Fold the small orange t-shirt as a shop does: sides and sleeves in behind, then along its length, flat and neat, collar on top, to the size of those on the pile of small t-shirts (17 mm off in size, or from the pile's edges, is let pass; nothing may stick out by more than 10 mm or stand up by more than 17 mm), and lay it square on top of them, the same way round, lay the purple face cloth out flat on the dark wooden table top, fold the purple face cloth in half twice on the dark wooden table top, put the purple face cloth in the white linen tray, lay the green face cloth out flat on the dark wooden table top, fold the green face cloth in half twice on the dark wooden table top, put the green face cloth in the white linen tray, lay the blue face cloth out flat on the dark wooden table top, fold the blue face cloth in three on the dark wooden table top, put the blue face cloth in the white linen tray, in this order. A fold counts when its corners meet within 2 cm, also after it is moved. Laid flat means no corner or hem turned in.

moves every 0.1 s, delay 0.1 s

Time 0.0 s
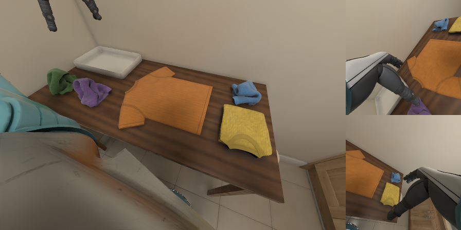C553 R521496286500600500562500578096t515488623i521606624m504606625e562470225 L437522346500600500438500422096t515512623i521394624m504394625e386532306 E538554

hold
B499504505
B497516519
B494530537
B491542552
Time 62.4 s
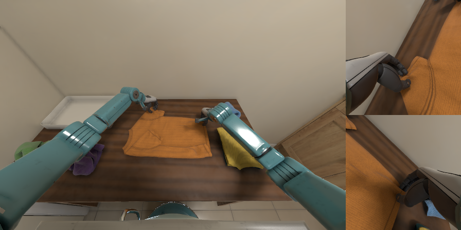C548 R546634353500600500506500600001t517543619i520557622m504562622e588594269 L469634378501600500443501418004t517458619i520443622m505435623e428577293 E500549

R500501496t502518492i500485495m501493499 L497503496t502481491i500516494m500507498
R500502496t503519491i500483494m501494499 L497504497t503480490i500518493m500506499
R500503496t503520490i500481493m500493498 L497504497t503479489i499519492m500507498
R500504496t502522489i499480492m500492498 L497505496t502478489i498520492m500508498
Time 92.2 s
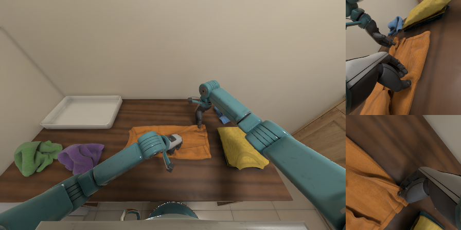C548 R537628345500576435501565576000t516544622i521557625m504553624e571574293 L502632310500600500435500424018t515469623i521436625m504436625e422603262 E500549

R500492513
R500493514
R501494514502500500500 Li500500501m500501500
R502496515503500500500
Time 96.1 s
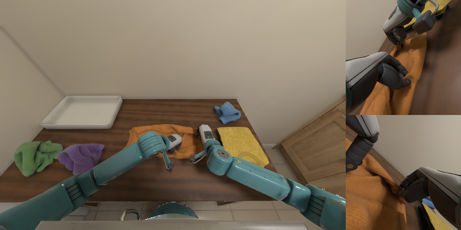C548 R536630330500587550501450587000t517544622i522557625m504553624e601596250 L502632310500600500435500424009t515466624i521441625m504443625e422603262 E500549

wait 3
R500500500 Lt500501500i500499500m500498500
Lt500502500i500497500m500495500
Lt500503500m500495500
L500501500i500497500
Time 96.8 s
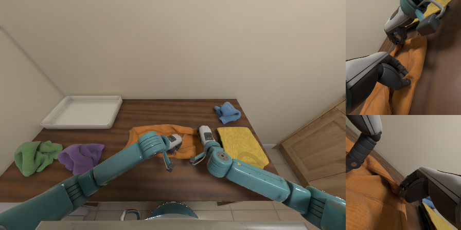C548 R536630330500587550501450587000t517544622i522557625m504553624e601596250 L502632310500600500435500424011t515466624i521440625m504441625e422603262 E500549

hold
Lt500508501i500492501m500494500
Lt500509501i500491501
Lt500509501
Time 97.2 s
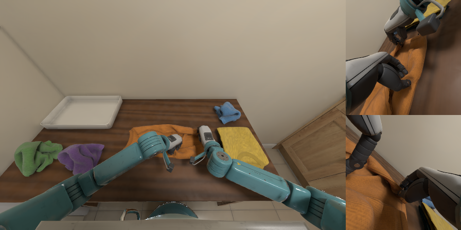C548 R536630330500587550501450587000t517544622i522557625m504553624e601596250 L502632310500600500435500424023t515472624i521434625m504434625e422603262 E500549

Lt500507500i500495500
Lt500509500i500493500m500496500
Lt500508500i500493500
Lt500507500
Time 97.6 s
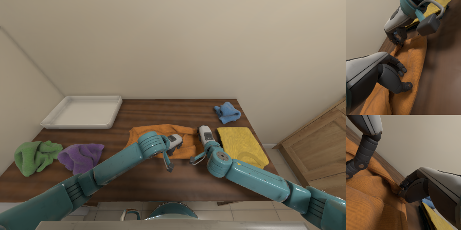C548 R536630330500587550501450587000t517544622i522557625m504553624e601596250 L502632310500600500435500424034t515478624i521428625m504431625e422603262 E500549

hold
Lt500507500i501495500m500496500
Lt501506500
L500502500
Lt501501500i500499500m500501500
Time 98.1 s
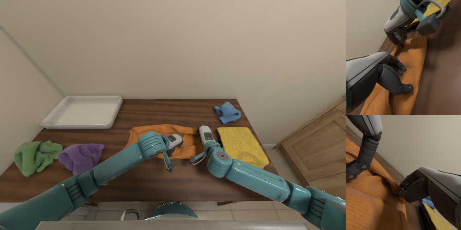C548 R536630330500587550501450587000t517544622i522557625m504553624e601596250 L502633310500600500435500424045t515484624i522421625m504426625e422603262 E500549

Lt501488499i499508499m500505499
Lt502476496i499516498m500508498
Lt503467491i499521495m500510497
L500501500t502478494i499515497m500508498
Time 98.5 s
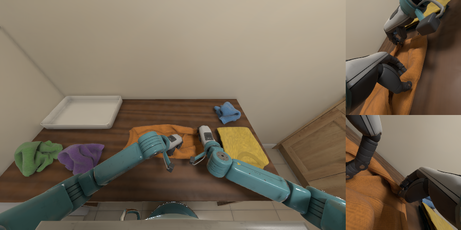C548 R536630330500587550501450587000t517544622i522557625m504553624e601596250 L502633310500600500435500424013t517463620i521437623m504434623e422603262 E500549

Lt500495499i500505499m500505500
Lt499505503i500499501
Lt499507503i500498501m500501501
Lt499507503i500498502m500501501
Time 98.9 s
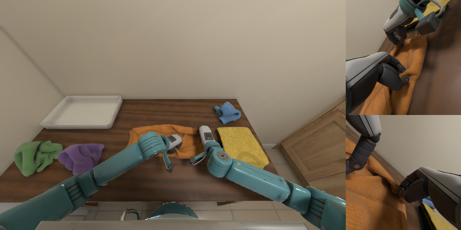C548 R536630330500587550501450587000t517544622i522557625m504553624e601596250 L502633310500600500435500424008t516461621i520439623m504439624e422603262 E500549

Lt499506502i500497501
Lt499505502i501498501m500500501
Lm500500501
L500497500t500504502i500499501
L500489500
L499480500500501500500
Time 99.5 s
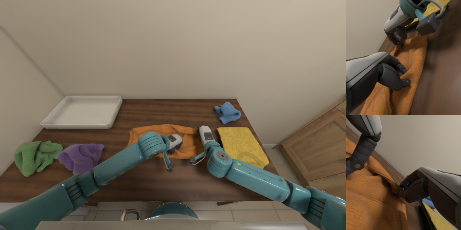C548 R536630330500587550501450587000t517544622i522557625m504553624e601596250 L502632310500600500435500424014t515466623i521437625m504439625e422603262 E500549

L498473500500503500500m500501500
L494471500500506500500
L484473502500510500500t500504500i500497500m500494500
L474476503500513500500t500510500i500492500m500488500
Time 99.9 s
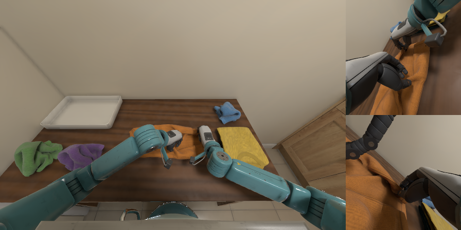C548 R536630330500587550501450587000t517544622i522557625m504553624e601596250 L500621310500600501430501428016t516469624i521436625m504440625e420600268 E500549

L477485503500510500500t500511500i500490500m500487500
L489494501
hold
hold
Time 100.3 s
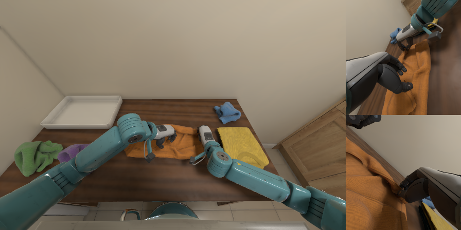C548 R536630330500587550501450587000t517544622i522557625m504553624e601596250 L493616311500600501423501437038t515479624i521426625m504426625e414597269 E500549

hold
L494498501500498500500t500505500i500496500m500496500
L487496503500496500500t500511500i500490500m500490500
L479494505500493500500t500515500i500485500m500485500
